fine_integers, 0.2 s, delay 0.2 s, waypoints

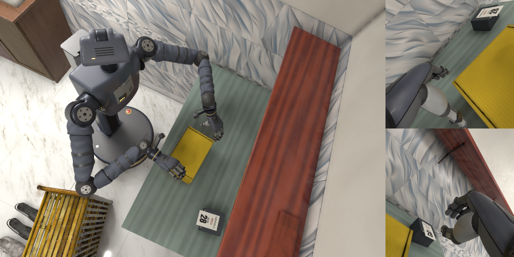R 575 -153 1029, 78 -11 -62, 63 10 77, 24, tips 16 28 124, 21 66 125, 4 67 125, -12 68 122, -28 71 109. L 581 141 979, 0 -9 -100, -97 24 -3, 96, tips 15 12 123, 21 -105 125, 4 -106 125, -13 -107 121, -28 -104 103. Base. Camera 557 -409 2190, -5 39 -92, 82 54 18
57547,-15294,102871,16050,16880,6572,2360,1558,2826,12358,2104,6631,12473,448,6741,12501,-1208,6843,12193,-2756,7106,10912,58142,14146,97939,19057,-24282,1161,9600,1526,1206,12299,2106,-10479,12454,411,-10613,12549,-1281,-10692,12137,-2820,-10362,10267,0,0,0

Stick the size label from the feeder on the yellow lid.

64259,-21392,97613,15056,19294,7643,2821,1528,2548,12407,2102,6852,12492,448,6821,12503,-1206,6847,12190,-2757,7010,10909,58025,14620,97996,18920,-24573,875,9600,1438,1117,12379,2103,-10533,12431,406,-10598,12552,-1272,-10613,12153,-2790,-10423,10165,-39,0,-4
